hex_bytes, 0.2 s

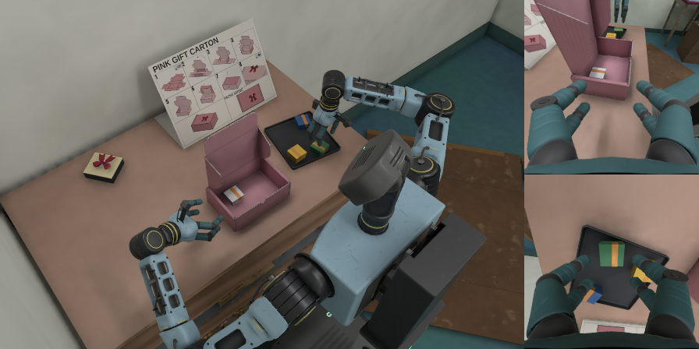R 216 1184 1077, -4 100 4, -65 0 -76, 54, tips 19 -35 131, 19 35 131, -19 35 131, -19 -35 131. L -135 1141 726, 58 47 67, 76 0 -65, 66, tips 18 41 131, 19 -41 131, -19 -40 131, -19 41 131. Base. Camera 2072, 1 79 61, 100 -2 0

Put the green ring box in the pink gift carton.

8118059827FF80381B767800800800800800800800800800800800800800800800800800800684800800800800800800800800800800800800800800800
